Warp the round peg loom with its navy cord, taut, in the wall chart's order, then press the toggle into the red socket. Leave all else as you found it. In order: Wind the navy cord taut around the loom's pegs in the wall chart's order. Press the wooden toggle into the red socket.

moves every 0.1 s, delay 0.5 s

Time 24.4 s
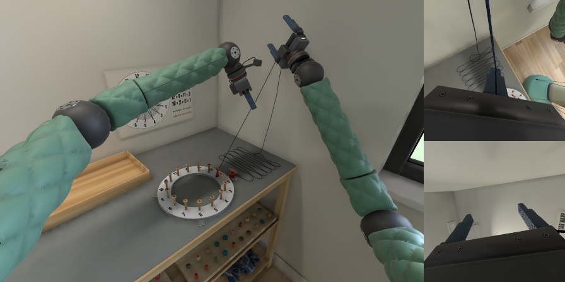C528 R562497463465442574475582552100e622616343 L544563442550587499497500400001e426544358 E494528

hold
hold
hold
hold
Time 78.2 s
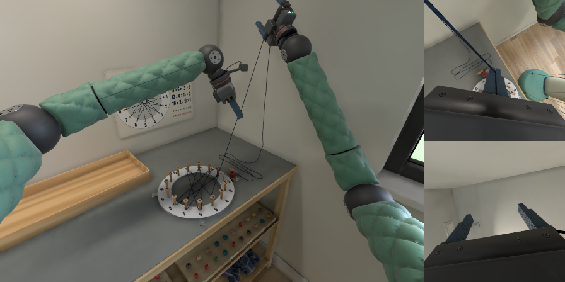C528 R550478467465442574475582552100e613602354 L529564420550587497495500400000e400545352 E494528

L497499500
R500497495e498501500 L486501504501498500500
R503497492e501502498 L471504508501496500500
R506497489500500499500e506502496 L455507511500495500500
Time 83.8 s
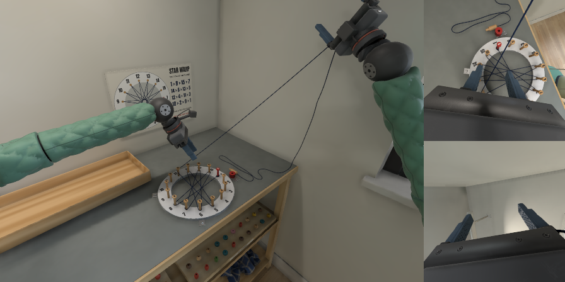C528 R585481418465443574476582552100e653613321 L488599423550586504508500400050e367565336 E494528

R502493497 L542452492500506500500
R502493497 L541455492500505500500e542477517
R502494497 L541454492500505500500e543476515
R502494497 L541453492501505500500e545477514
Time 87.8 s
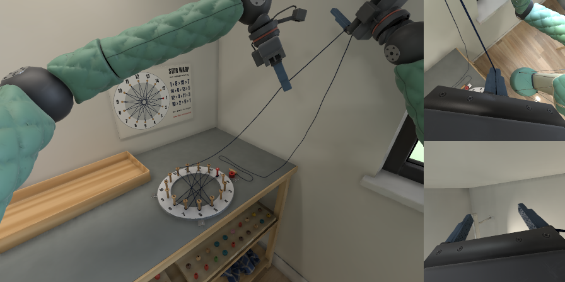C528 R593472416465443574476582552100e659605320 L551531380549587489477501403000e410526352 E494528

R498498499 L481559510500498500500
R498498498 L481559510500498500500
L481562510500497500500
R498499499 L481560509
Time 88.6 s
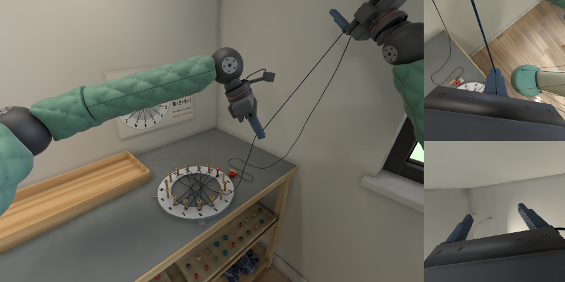C528 R592472417465443574476582552100e658605320 L537571383550586491481500402000e392549350 E494528

R494504497 L485549480e486530491
R492507497 L484546481500501500500e485526490
R491510497 L481537488500500500500
R490512496 L477528496500499500500
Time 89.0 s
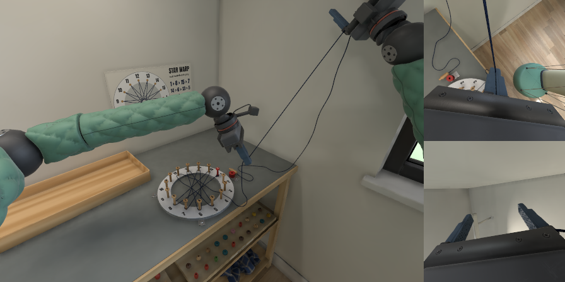C528 R592472417465443574476582552100e658605320 L531593383549587491482500402000e385561347 E494528

R489511496 L475515506500498500500
R489509497 L476502516500497500500
R490508499 L472495525500495500500
R490507500 L466494531500494500500
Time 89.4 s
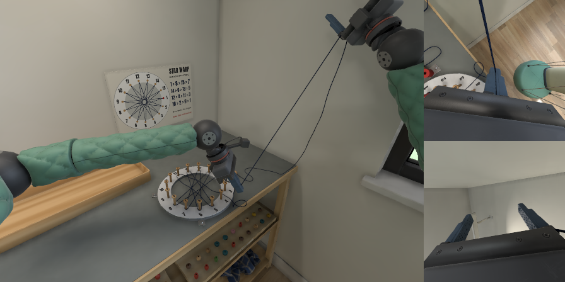C528 R589476416465443574476582552100e656609320 L524613376549587491482500402000e377572342 E494528

R488506500 L461492532500494500500e483497489
R486506500 L459489528500494500500e483494489
R484507500 L453482525501494500500e478492485
R483508500 L447477524501494500500e475491482
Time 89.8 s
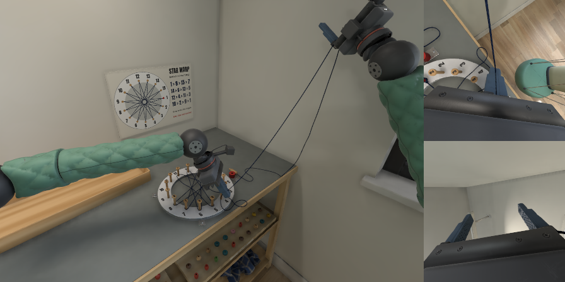C528 R586482416465443574476582552100e653614320 L513617383550587493487500401000e370574338 E494528

R480508500 L444475523500493500500e478491483
R477510502 L443477523500493500500e477492481
R475512503 L443482522500494500500
R474512502 L445489520500494500500
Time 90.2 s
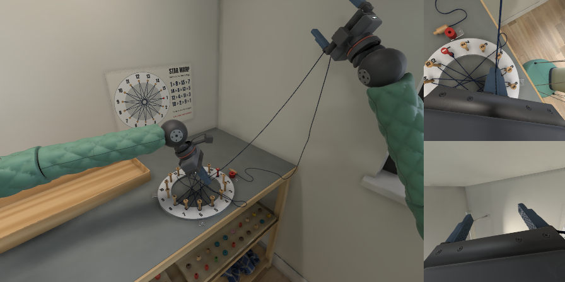C528 R580486417465443574476582552100e648619322 L495613396550587498496500400000e359571331 E494528

R475513501e471520508 L453493517500495500500
R476513501 L460496514500496500500
R480512501 L475505508500497501500
R484512500 L489515503
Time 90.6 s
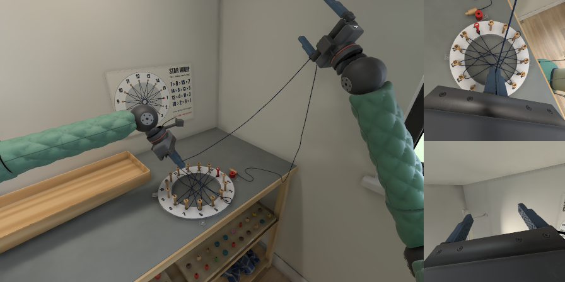C528 R571490418465443574476582552100e640625326 L471603406550586503506500400000e348566321 E494528

R488513500 L499527500e503511502
R491513501 L504535499
R495509501 L506530502
R499505502 L507522507
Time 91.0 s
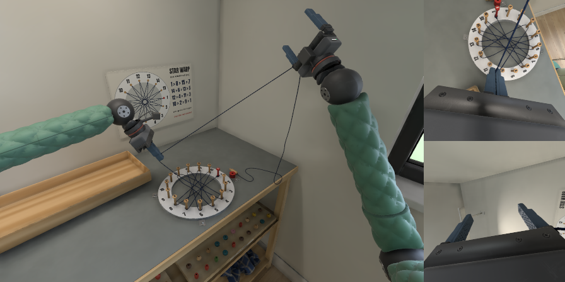C528 R561497419465443574476582552100e630632328 L454603413550586506512500401000e343567315 E494528

R504500502 L511512518501499500500
R510494503 L515502527501498500500
R517488502 L517496525
R521484500 L519492515500500500500
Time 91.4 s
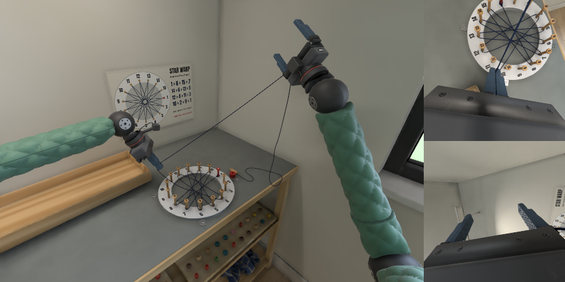C528 R557502420465443574476582552100e625637328 L455616413549587506513500401000e343571315 E494528

R523480498 L526490501500502500500e519498517
R522479496 L530490488501503500500e516498514
R522480495 L531497483501503500500e513501511
R519484496 L526505482500503500500
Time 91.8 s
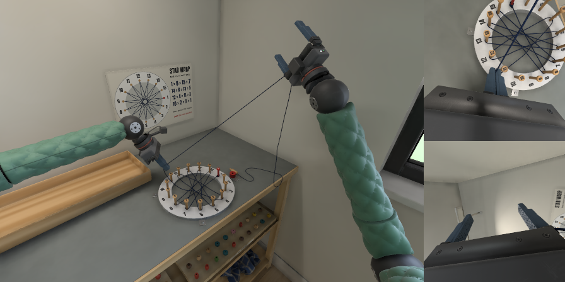C528 R561501421465443574476582552100e628634327 L460619423549587507514500401000e351574322 E494528

R513488498 L522509483500504500500
R508491497 L518508486500503500500
R503495497 L510505491
hold
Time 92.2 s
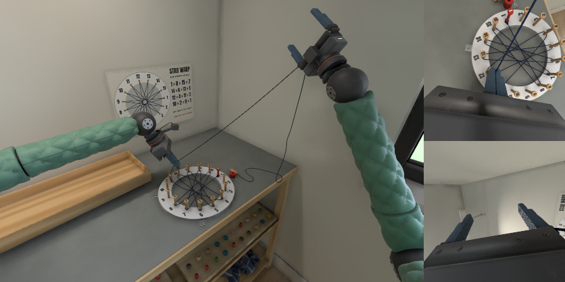C528 R571493421465443574476582552100e638626326 L472617420550587506511501401000e356572327 E494527

L500497498
R499498498
hold
hold
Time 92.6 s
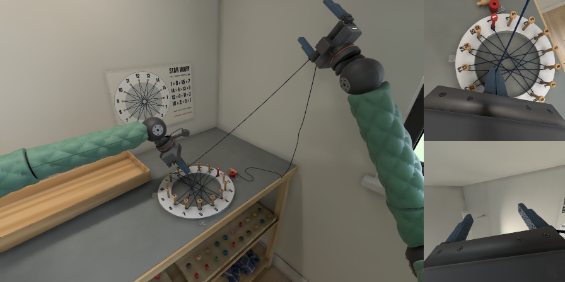C528 R575490420465443574476582552100e643622325 L480620415549587504507500400000e358574329 E494528

R500499499
hold
hold
hold
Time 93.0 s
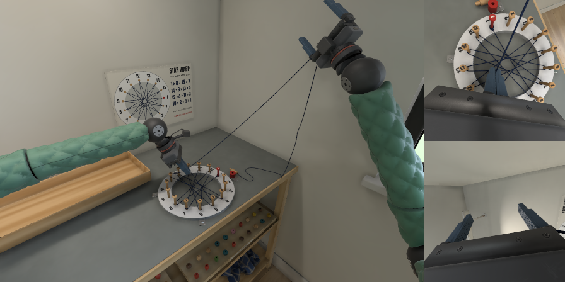C528 R575489420465443574476582552100e643622324 L480620415549587504507500400000e358574329 E494528

hold
hold
hold
R502495498 L497493499500500499500
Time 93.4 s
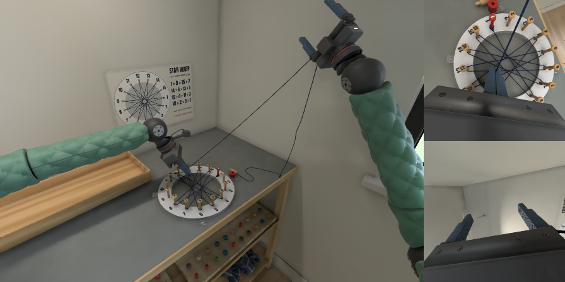C528 R575490420465443574476582552100e644622324 L480620415549587504507500400000e358574329 E494528

R505492498 L494488499
R505491498 L491487499
R505491498 L491489499500499500500
R505492498 L493492499
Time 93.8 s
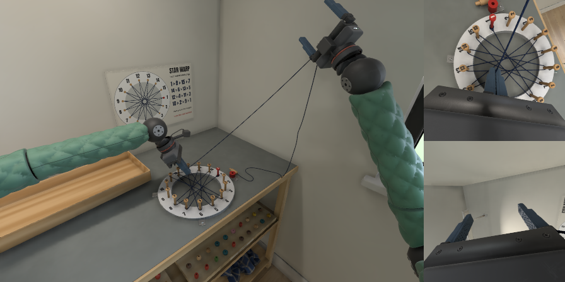C528 R575490420465443574476582552100e644622324 L480620415549587504507500400000e358574329 E494528

R504492498 L496496499500500500520
R502495499
R500497499e496502502 L499498500
hold
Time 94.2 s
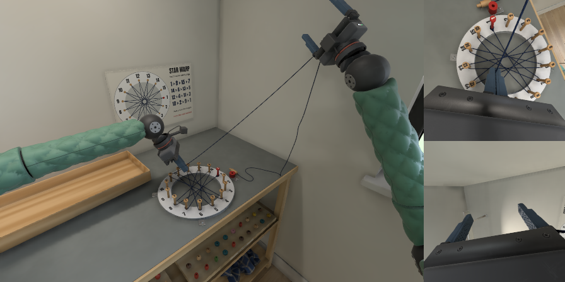C528 R578487420465443574476582552100e646619324 L477616415550587504507500400000e356572327 E494528

R499498498 L499496499500500500530
R501495498 L502486499
R503493498 L507473499
R505492498 L512461499e511484511
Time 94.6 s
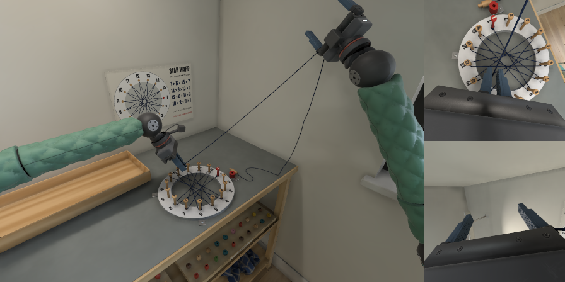C528 R579486420465443574476582552100e647618324 L476615415550587504507500400020e355572327 E494528

R505492498 L517453499e515479514
R504493498 L526453499500502500500e522482518
R503493498 L536454498500504500500e532482524
R504493498 L542455498500505500500e535481525
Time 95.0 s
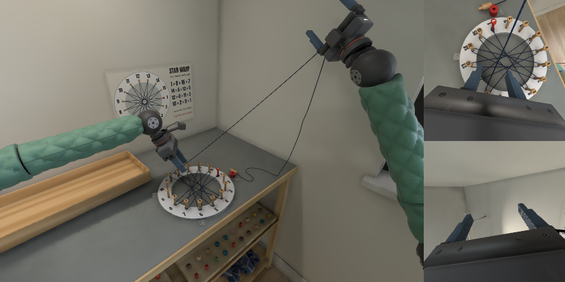C528 R580485420465443574476582552100e648617324 L478610415550587504507500400050e357570328 E494528

R504493498 L543454497500505500500
R503494498 L543455497500505500500
R502491498 L544451497501506499500
R502493497 L544453496500505499500
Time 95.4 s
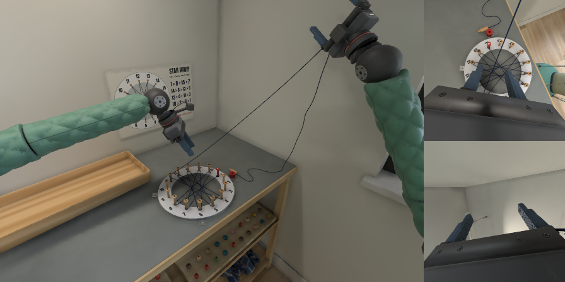C528 R583483420465443574476582552100e650615323 L489591415550587502504500400050e364560335 E494528

R502494498 L543453497500505500500e547476520
R503494498 L544454497500505500500e547474517
R503494498 L544453497501505500500
R502494498 L543455496501505500500
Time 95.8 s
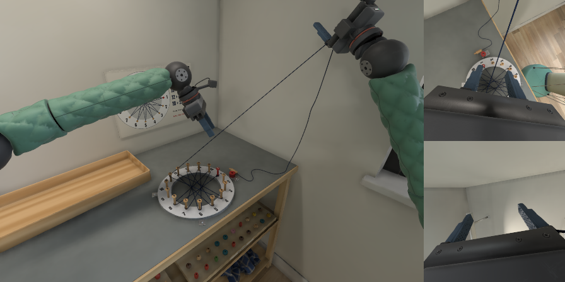C528 R584480420465443574476582552100e651612323 L508570414550587498496500400050e380549344 E494528

R501494499 L543457496500504499500
R501494498 L542468496500503499500
R502494498 L540479496e544487507
R501494498 L541485496
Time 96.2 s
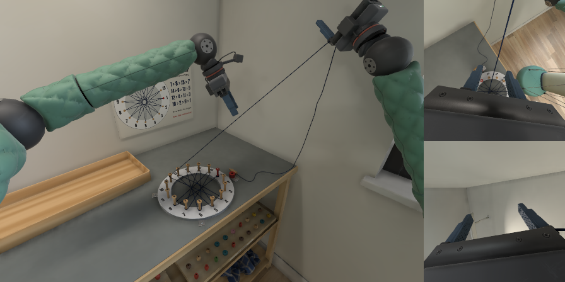C528 R586478420465443574476582552100e653611323 L527552414549587494489500401050e398538351 E494528

R501495498 L540486496
R501495498 L532487496
R502495498 L522487497500500500490
R500495498 L509490498
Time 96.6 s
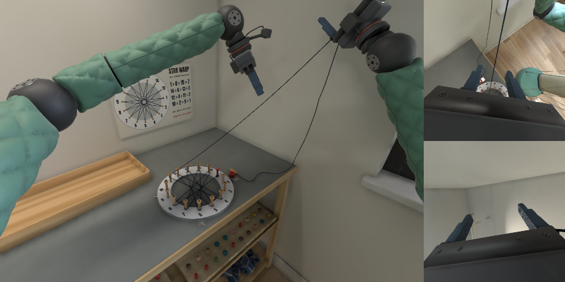C528 R587477420465443574476582552100e653609323 L546538413549587492484500401050e416529354 E494528

R500495498 L502495498501500499460
R500496498 L498498499501500499460
R500496498 L498499499500500500480
R501496498
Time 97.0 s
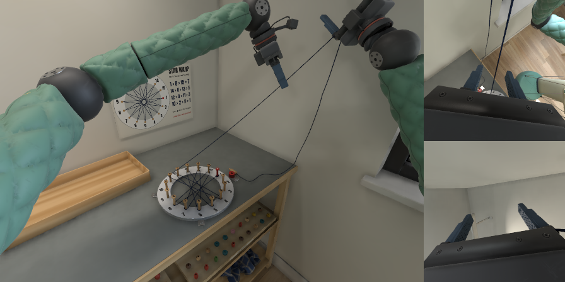C528 R588475420465443574476582552100e654607322 L561532412549587492484500401050e429525355 E494528

R502496498
hold
hold
hold
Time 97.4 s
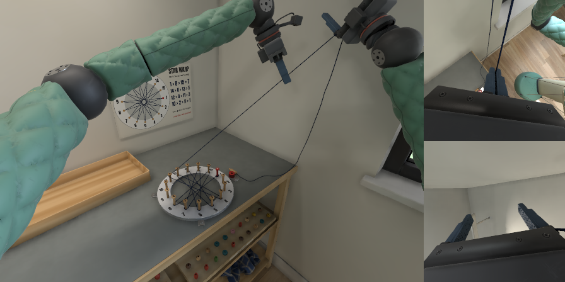C528 R589474420465443574476582552100e655606322 L562532412549587492484500401000e431524355 E494528

hold
hold
R498497498
hold
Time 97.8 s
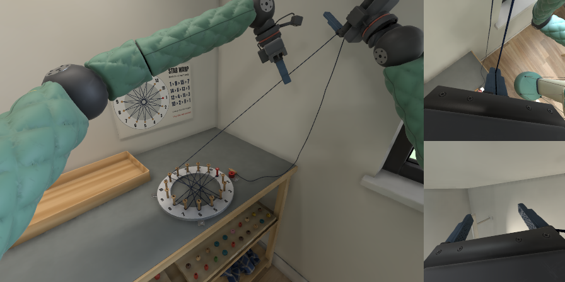C528 R590474420465443574476582552100e656605322 L561532412549587492484500401000e430524355 E494528

hold
hold
hold
hold
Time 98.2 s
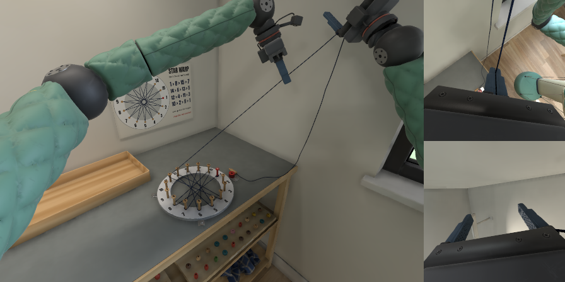C528 R589474419465443574476582552100e656605322 L562532412549587492484500401000e431524355 E494528

hold
hold
R498498499 L491498488
L483500478500501500500
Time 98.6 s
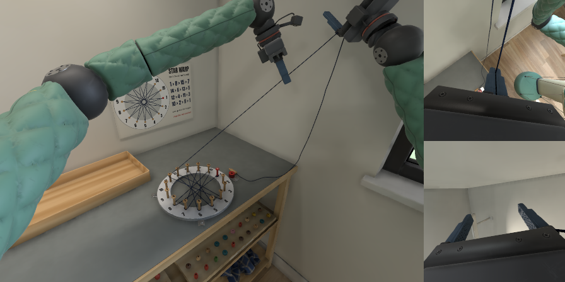C528 R589474419465443574476582552100e656605322 L562532412549587492484500401000e431524355 E494528

R496497499 L483504476500502500500e483507500
R496496500 L488511480
R498497501 L489523489
R498498501 L486537498500499500500
R497497502 L481549502e481532502
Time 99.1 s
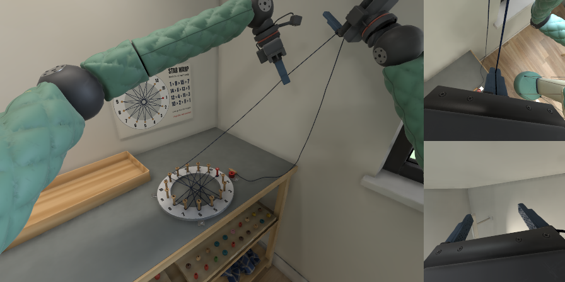C528 R589474420465443574476582552100e655605322 L558532407549587492483500401000e425525355 E494528

R496497502 L477555502500498499500e478534501
R496496501 L475559502500498500500e478538500
R496496500 L476560501500498500500e479540499
R497496500 L477560501500498500500e479538497
